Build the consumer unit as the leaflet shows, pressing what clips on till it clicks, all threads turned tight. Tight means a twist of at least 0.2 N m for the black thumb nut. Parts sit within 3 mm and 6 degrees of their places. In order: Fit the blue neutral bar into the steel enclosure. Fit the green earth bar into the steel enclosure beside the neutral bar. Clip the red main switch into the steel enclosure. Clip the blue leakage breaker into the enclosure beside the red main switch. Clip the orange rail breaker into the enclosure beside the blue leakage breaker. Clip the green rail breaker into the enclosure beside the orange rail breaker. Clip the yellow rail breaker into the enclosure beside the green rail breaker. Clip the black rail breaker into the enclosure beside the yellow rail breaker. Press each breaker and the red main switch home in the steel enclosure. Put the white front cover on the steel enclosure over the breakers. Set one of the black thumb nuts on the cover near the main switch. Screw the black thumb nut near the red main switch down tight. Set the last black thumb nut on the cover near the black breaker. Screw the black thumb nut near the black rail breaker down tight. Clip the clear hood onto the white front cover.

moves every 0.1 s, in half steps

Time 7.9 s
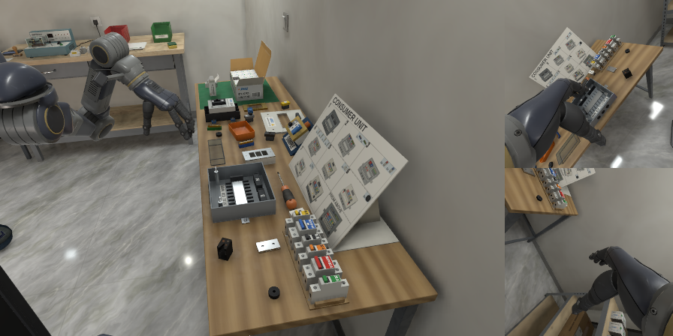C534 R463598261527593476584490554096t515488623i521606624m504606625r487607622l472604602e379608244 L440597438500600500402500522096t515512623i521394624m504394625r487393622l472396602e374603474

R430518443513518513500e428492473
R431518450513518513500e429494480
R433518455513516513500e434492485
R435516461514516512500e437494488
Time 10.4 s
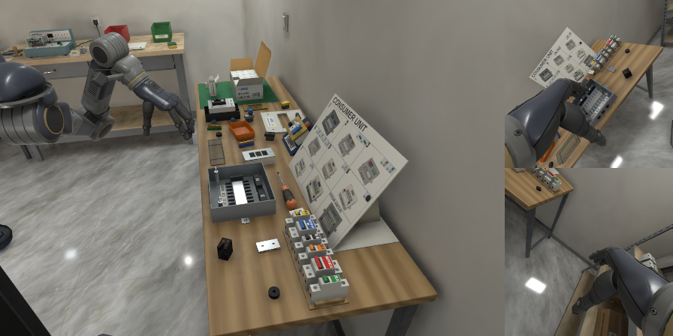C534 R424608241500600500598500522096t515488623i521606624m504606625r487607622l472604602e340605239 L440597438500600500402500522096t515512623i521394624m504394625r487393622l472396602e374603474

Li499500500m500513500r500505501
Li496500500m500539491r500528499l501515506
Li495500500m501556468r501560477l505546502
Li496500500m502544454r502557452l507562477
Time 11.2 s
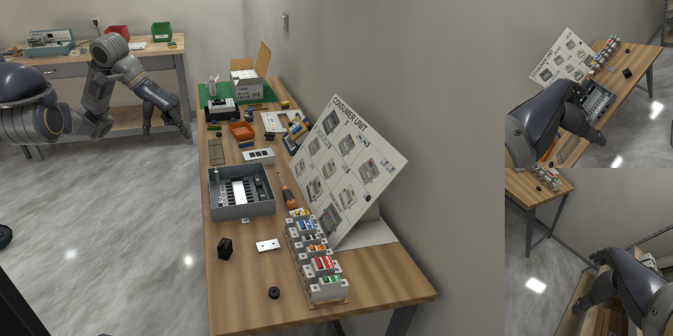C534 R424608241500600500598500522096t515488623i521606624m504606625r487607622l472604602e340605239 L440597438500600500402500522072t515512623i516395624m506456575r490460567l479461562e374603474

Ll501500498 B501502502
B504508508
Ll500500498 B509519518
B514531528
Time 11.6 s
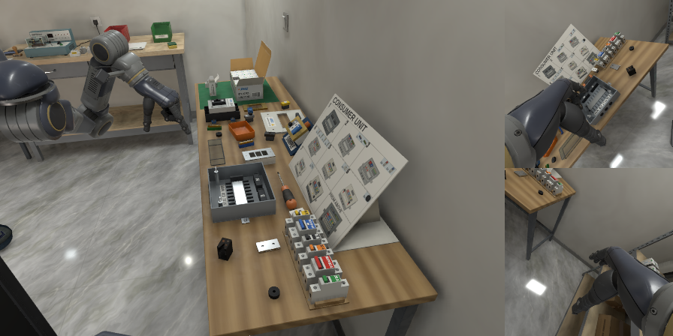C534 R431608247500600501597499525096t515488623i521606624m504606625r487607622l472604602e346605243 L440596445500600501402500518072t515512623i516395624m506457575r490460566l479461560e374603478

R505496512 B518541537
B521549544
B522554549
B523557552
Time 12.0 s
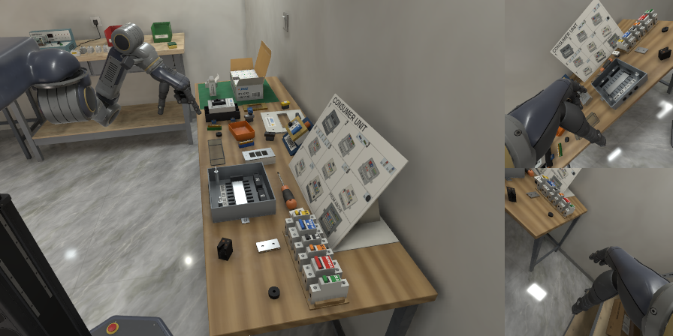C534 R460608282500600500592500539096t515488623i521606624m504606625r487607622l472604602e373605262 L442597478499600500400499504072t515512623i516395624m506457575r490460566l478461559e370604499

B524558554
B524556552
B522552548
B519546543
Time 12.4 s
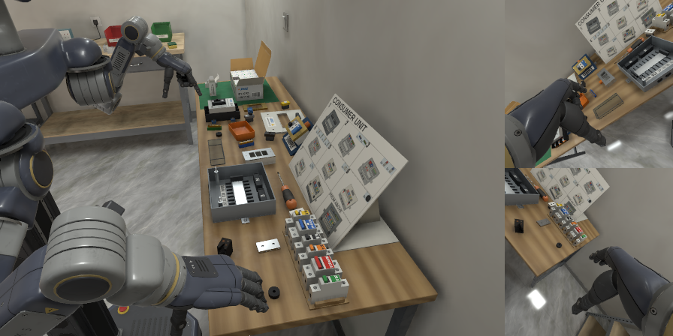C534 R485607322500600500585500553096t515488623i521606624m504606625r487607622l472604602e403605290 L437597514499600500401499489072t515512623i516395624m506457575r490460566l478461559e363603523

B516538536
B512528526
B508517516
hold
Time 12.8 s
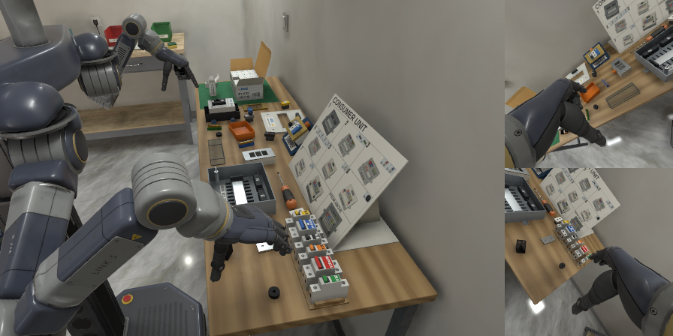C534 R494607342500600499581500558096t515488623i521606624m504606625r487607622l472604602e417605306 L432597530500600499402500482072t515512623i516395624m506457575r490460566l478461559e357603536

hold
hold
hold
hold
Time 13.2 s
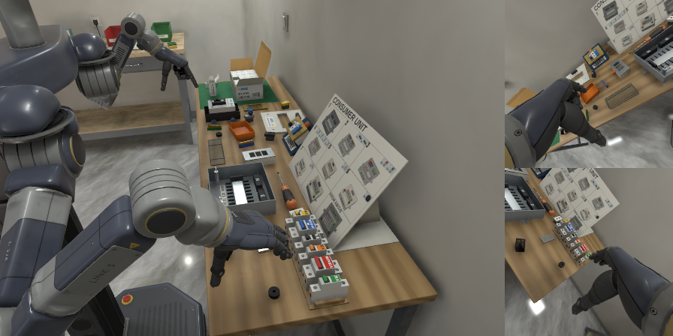C534 R494608340500600500581500558096t515488623i521606624m504606625r487607622l472604602e417605306 L432596528500600500402500482072t515512623i516395624m506457575r490460566l478461559e357603535

hold
hold
hold
hold
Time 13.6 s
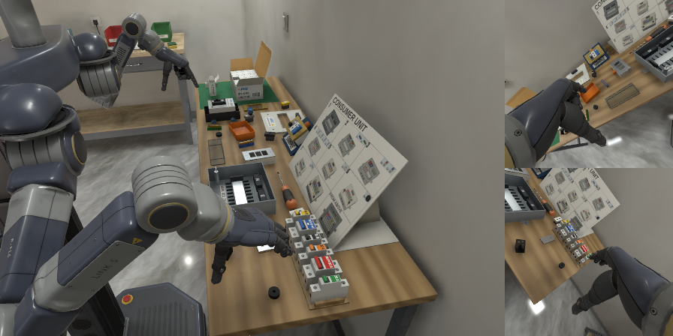C534 R494607341500600500581500558096t515488623i521606624m504606625r487607622l472604602e418605306 L432597528500600500402500482072t515512623i516395624m506457575r490460566l478461559e357603536

hold
L497502500
L496506501498498501500
L491512502494498502500
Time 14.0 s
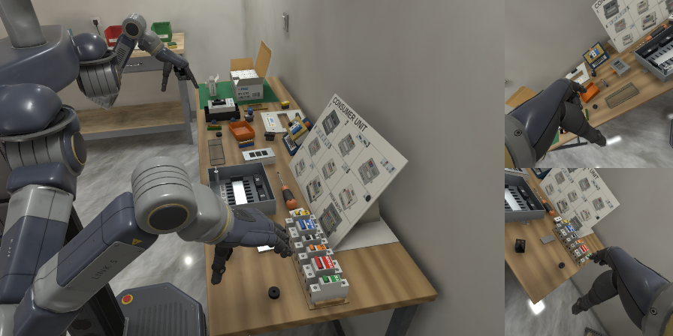C534 R494608341500600500581500558096t515488623i521606624m504606625r487607622l472604602e417605306 L432598528499600499402499481072t515512623i516395624m506457575r490460566l478461559e357604535

L488518502493496504500e487508488
L486524502491494505500e481508484
L483530501490494506500e479512481
L480536501487492506500e476516475
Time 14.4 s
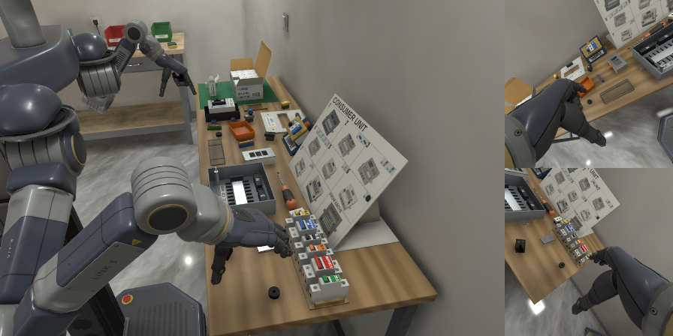C534 R494608340500600500581500558096t515488623i521606624m504606625r487607622l472604602e417605306 L429604529495599491403493477072t515512623i516395624m506457575r490460566l478461559e353606532

L477540498485492507500e475520471
L476546497482492507500e476518465
L474550494481490508500e472522461
L471552488478488508500e472526455
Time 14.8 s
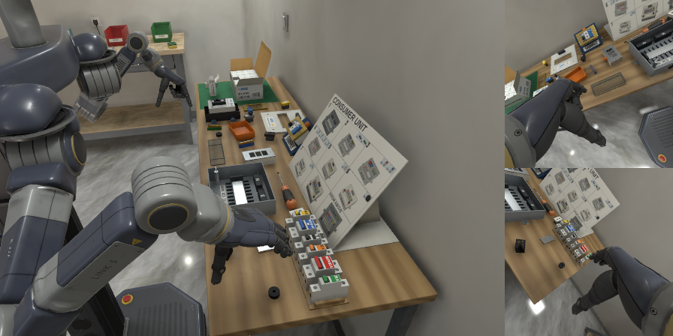C534 R494607341500600500581500558096t515488623i521606624m504606625r487607622l472604602e418605306 L424614527490597476405483472072t515512623i516395624m506457575r490460566l478461559e348611524

L472556482475488508500e474528451
L475558477474490506500e475528445
L477560473473490505500e478528440
L479558466471490503500e481530437
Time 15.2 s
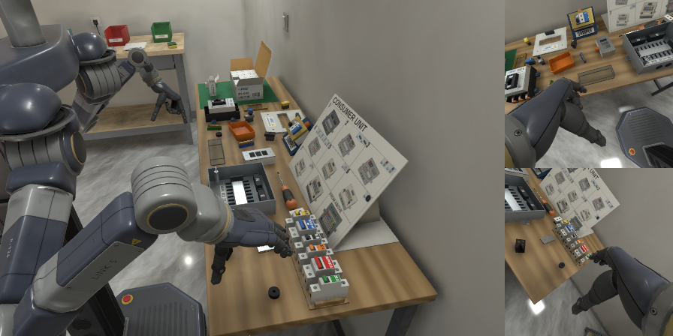C534 R494607341500600500581500558096t515488623i521606624m504606625r487607622l472604602e417604306 L418627520489589456409473469072t515512623i516395624m506457575r490460566l478461559e342617512

L485556458470490502500e487532435
L491554452469490500500e491534431
L497550447469490497500e499532428
L506546442469490495500e506532427
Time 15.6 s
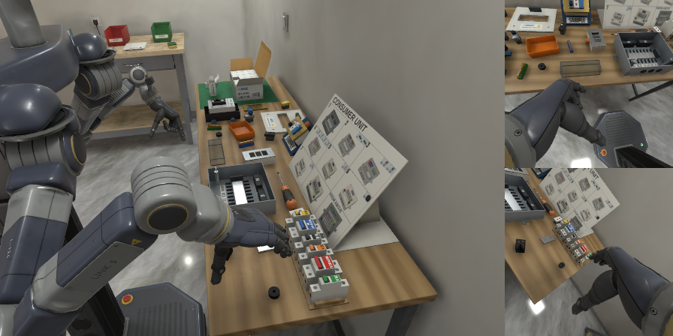C534 R494607340500600500581500558096t515488623i521606624m504606625r487607622l472604602e417605306 L418639508494576435411466469072t515512623i516395624m506457575r490460566l478461559e340625496

L516538439469492492500
L525530440470494489500
L536522440471494485500e531532432
L546514443474494482500e542534432
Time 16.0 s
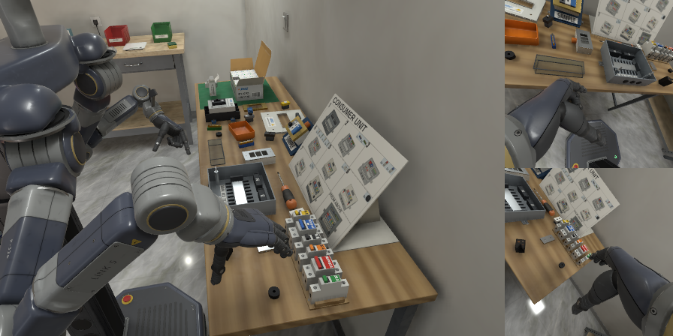C534 R494607340500600500581500558096t515488623i521606624m504606625r487607622l472604602e418605306 L425644494504559420409468472072t515512623i516395624m506457575r490460566l478461559e345632481

L552502447476496481500e549532443
L560492454479498478500e554528452
L566484460482498476500e560526457
L569476467486500475500e565524466
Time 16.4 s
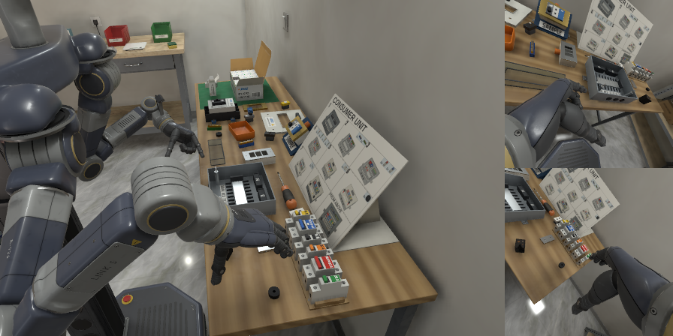C534 R494608340500600500581500558096t515488623i521606624m504606625r487607622l472604602e417605306 L439642484514545412405480475072t515512623i516395624m506457575r490460566l478461559e357638469

L571468476491500474500e567522477
L572460486495500473500e568520487
L569454494499500474500e568518497
L565452502505502475500e567514508
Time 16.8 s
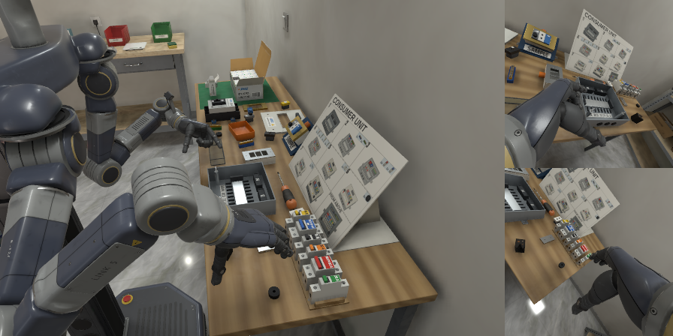C534 R494608340500600500581500558096t515488623i521606624m504606625r487607622l472604602e417605306 L456632481522539411403499476072t515512623i516395624m506457575r490460566l478461559e372643466

L560450509508502475500e564512519
L554450514510502478500
L547452518516502481500
L542456522519502482500e545502543
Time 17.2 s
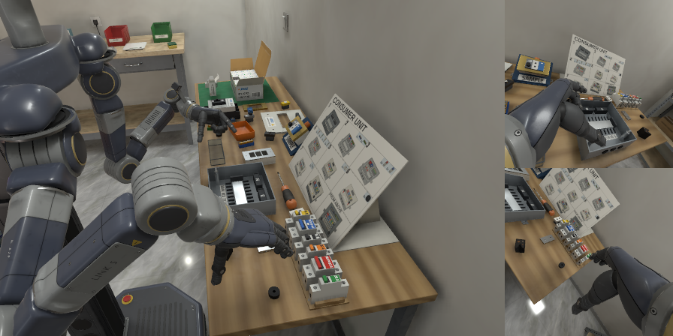C534 R494608340500600500581500558096t515488623i521606624m504606625r487607622l472604602e417605306 L468622484526544414404516479072t515512623i516395624m506457575r490460566l478461559e386645472

L536460527520500486500e536500551
L531464534524500488500e531496561
L523472530525502492500e521494561
L517482533526500496500e512492561
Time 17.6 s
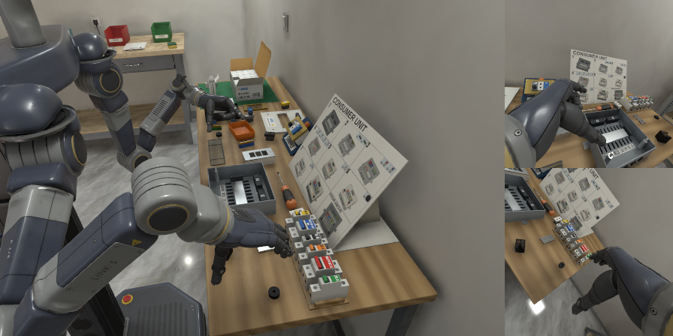C534 R494608340500600500581500558096t515488623i521606624m504606625r487607622l472604602e417605306 L475616491529557423405527484072t515512623i516395624m506457575r490460566l478461559e392644485

L511490535526500499500e505488561
L506496535525500502500e497486561
L501502536525498505500e490484559
L497508537524498506500e485482557
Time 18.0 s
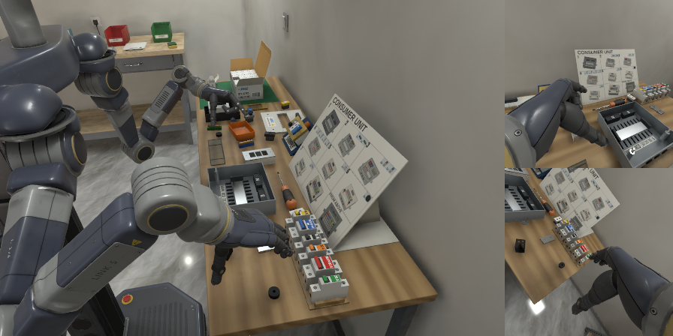C534 R494608340500600500581500558096t515488623i521606624m504606625r487607622l472604602e417605306 L477616499528571436404527489072t515512623i516395624m506457575r490460566l478461559e392641498

L493514538523498509500e480482554
L490520537520498512500e476480549
L486522539519498513500e472478545
L481524537519496513500e468478540
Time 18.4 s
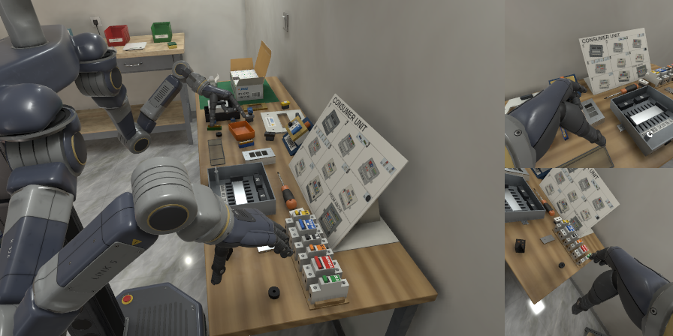C534 R494607340500600500581500558096t515488623i521606624m504606625r487607622l472604602e417605306 L474621508521583448402520491072t515512623i516395624m506457575r490460566l478461559e387637509

L479526534517496514500e467480536
L478526532514498514500e469480532
L476526531513498512500e471480527
L476526528512498514500e471482522
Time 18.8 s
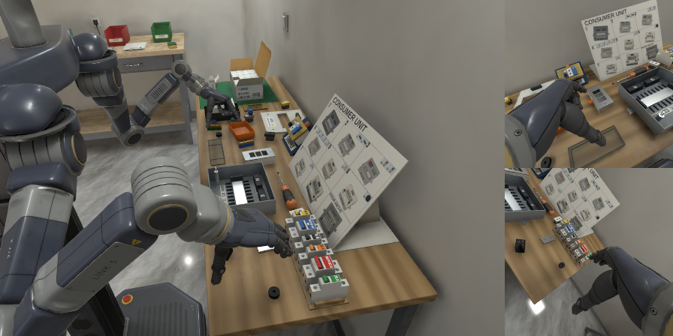C534 R494608340500600500581500558096t515488623i521606624m504606625r487607622l472604602e417605306 L469628515514590458401510490072t515512623i516395624m506457575r490460566l478461559e379633516

L477524525510498512500e474482519
L477520522508498509500e475486516
L480518520506498508500e479488513
L483514514505498509500e482490510
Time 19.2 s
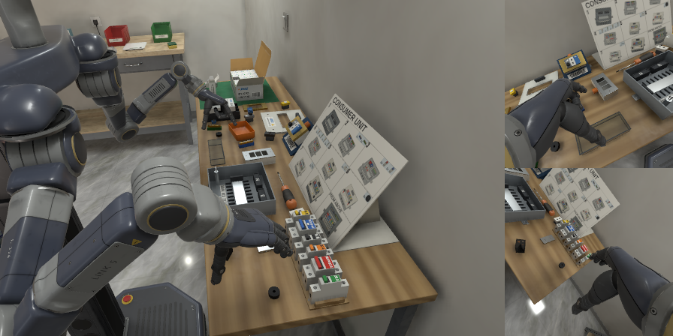C534 R494607340500600500581500558096t515488623i521606624m504606625r487607622l472604602e417605306 L465632520507593464401504489072t515512623i516395624m506457575r490460566l478461559e374630519

L486510512504498507500e488490508
L490508506e491494505
L493504504501500502500
hold
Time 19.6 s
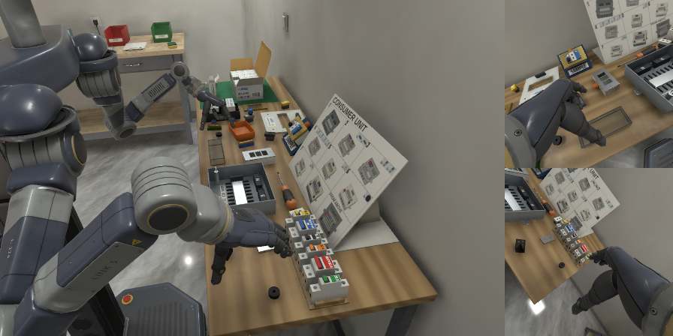C534 R494608340500600500581500558096t515488623i521606624m504606625r487607622l472604602e417605306 L463634522505594465401501489072t515512623i516395624m506457575r490460566l478461559e372628520

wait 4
L497498500
hold
hold
L498496501t500499500i500503501
L503486503503498500500t500491501i499510501
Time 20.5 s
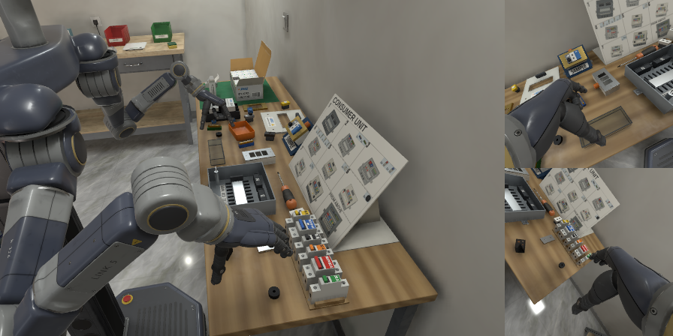C534 R494608340500600500581500558096t515488623i521606624m504606625r487607622l472604602e417605306 L463633522505594465401501488069t515511623i516397624m506457575r490460566l478461559e372628520

L510476505506496500500
L522480510510494502500t500492501i500507501
L533490517514490504500i500502500
L546498524520486504500t500488501i500512501m500500498r500499499l501500499
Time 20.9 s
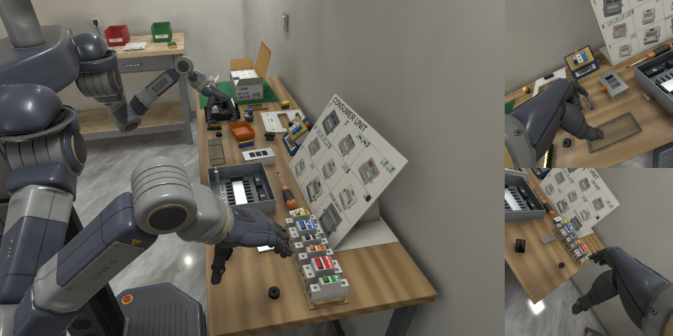C534 R494608340500600500581500558096t515488623i521606624m504606625r487607622l472604602e417605306 L469630525504596474402500482054t515501625i515407626m506457575r490460566l478461559e376624526

L556500529524484506500t500497500i500502500m500500499r500499500l501500500
L561502529525484505500t500486500i501513500m500500499r500500499l500500499
L561508529525484505500t500503499i500496499m500500501r500500501l500500501e549468529
L552526527522484505500
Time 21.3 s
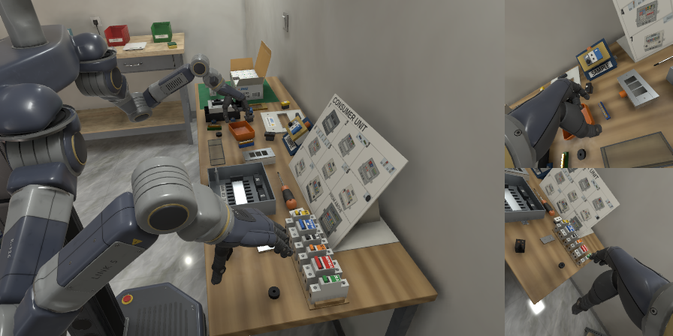C534 R494607341500600500581500558096t515488623i521606624m504606625r487607622l472604602e417605306 L482632533501600493404499470044t515494625i515413626m506457574r490460566l479461559e386618533

L539544522518486503500
L523562512513492502500i500497500
L511568507
L503558503
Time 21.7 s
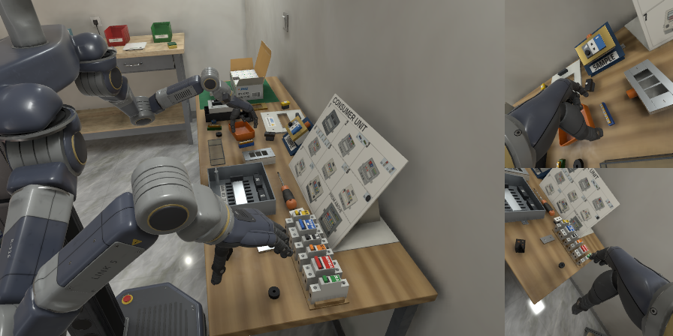C534 R494608340500600500581500558096t515488623i521606624m504606625r487607622l472604602e417605306 L487645535500600500406500466051t515498624i515408625m506457574r490460566l479461560e390620531

L498542501502498499500e490516488
L497522500
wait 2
L499500498
hold
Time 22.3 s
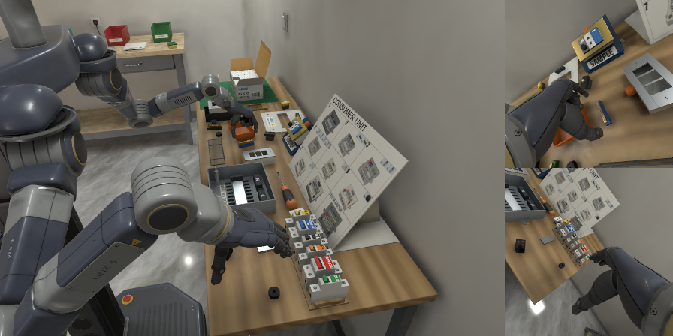C534 R494607340500600500581500558096t515488623i521606624m504606625r487607622l472604602e417605306 L488650535500600500406500465051t515498624i515408625m506457574r490460566l479461560e388623529

hold
hold
L499518493498500501500
L501536486497500505500
L504542489496500508500
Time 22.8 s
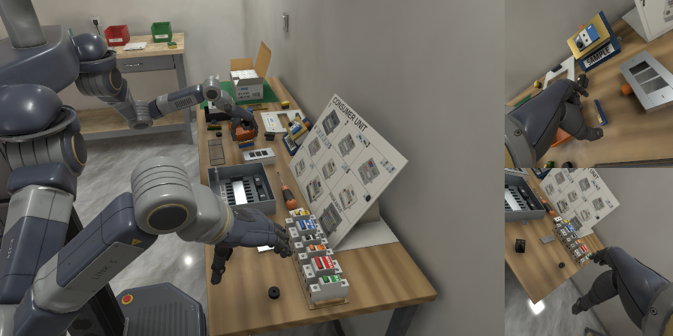C534 R494607340500600500581500558096t515488623i521606624m504606625r487607622l472604602e417605306 L488654534498600499406498465051t515499624i515408625m506457574r490460566l479461560e389624528

L503540497496500508500
L500532500498500507500
L498520501
L497510500
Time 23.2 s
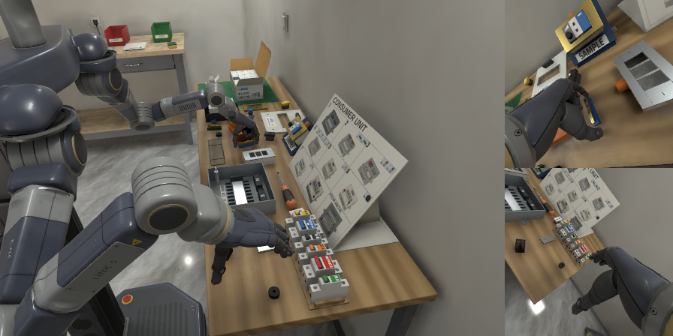C534 R494607340500600500581500558096t515488623i521606624m504606625r487607622l472604602e417605306 L488660533494600498407494465051t515499624i515408625m506457574r490460566l479461560e390625527

L496508501
hold
hold
L496496501502500496500
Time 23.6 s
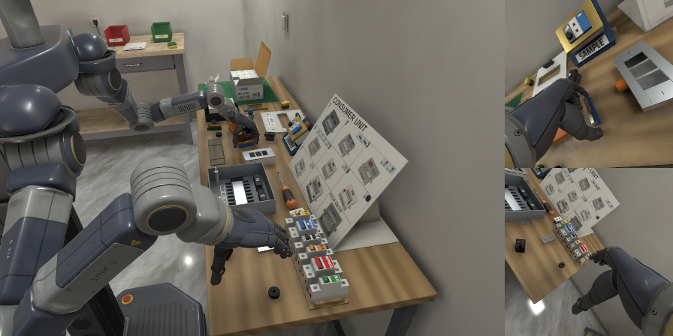C534 R494608340500600500581500558096t515488623i521606624m504606625r487607622l472604602e417605306 L488660533495600498407494465051t515499624i515408625m506457574r490460566l479461560e390625527

L494486500504500489500
L496484501
L496488501
hold
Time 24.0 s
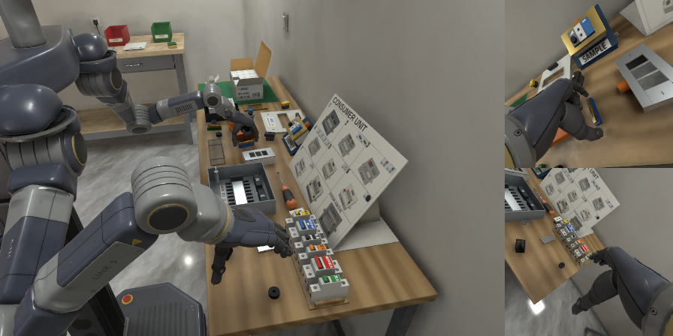C534 R494607340500600500581500558096t515488623i521606624m504606625r487607622l472604602e417605306 L488658533500600500406500465051t515499624i515408625m506457574r490460566l479461560e387626525

hold
hold
Lt500494500i500505500
Lt500493500
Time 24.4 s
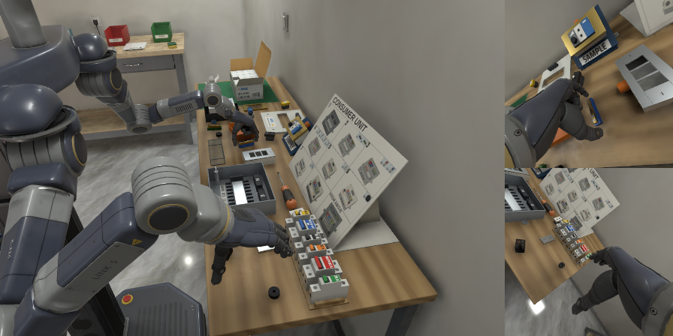C534 R494608340500600500581500558096t515488623i521606624m504606625r487607622l472604602e417605306 L488658533499600500406499465050t515497624i515409625m506457574r490460566l479461560e388626525

Lt500493500i500505500
Lt500494500i500505500
Lt500495500i500505500
Lt500495500i500505500
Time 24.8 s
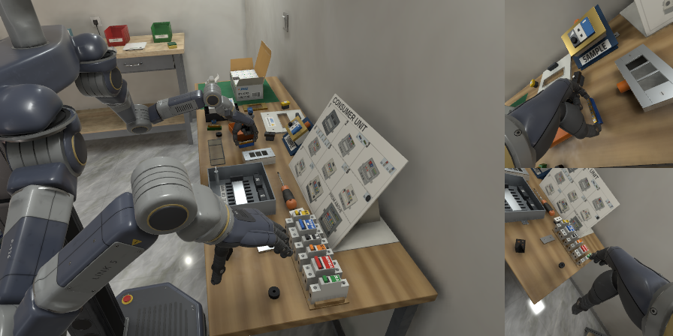C534 R494608340500600500581500558096t515488623i521606624m504606625r487607622l472604602e417605306 L488658533499600500406499465039t515490624i515415625m506457574r490460566l479461560e388626525

Li500505500
Li500504500
Lt501489499i501512499m500500498r500500497l500500498
Lt501481498i502519498m501500497l501500497
Lt501479497i502521497m501500497r500500497
Lt501477496i502523496m500500497r500500497l501499497
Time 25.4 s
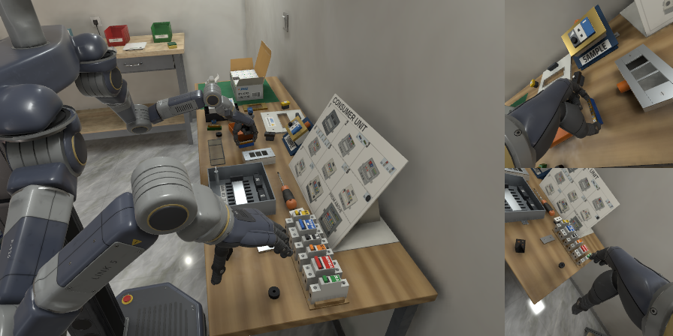C534 R494608340500600500581500558096t515488623i521606624m504606625r487607622l472604602e417605306 L488658533500600500406500465034t515486624i515419625m507456572r490460564l479461557e388626525

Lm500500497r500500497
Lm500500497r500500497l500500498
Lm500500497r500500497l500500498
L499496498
